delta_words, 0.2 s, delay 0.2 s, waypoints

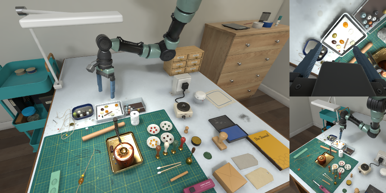R -193 432 575, -9 99 -11, 80 1 -60, 80. Camera 554, 0 62 78, 100 0 0

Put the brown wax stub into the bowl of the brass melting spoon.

R down 9
